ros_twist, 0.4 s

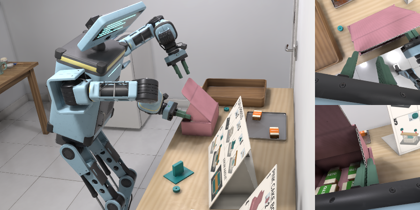R 501 -5 104, 96 -4 -27, -5 -100 -1, 2. L 455 181 253, 39 -15 -91, -62 -77 -14, 40. Base. Camera 848 -1614 974, -27 86 -43, 96 25 -11

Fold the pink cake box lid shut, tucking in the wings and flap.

right_twist: {linear: {x: 0.000, y: 0.000, z: 0.000}, angular: {x: 0.00, y: 0.00, z: 0.00}}
right_gripper: {position: 0.000}
left_twist: {linear: {x: 0.087, y: -0.072, z: 0.031}, angular: {x: 0.41, y: 0.31, z: -1.00}}
left_gripper: {position: 0.060}
cmd_vel: {linear: {x: 0.000, y: 0.000}, angular: {z: 0.000}}
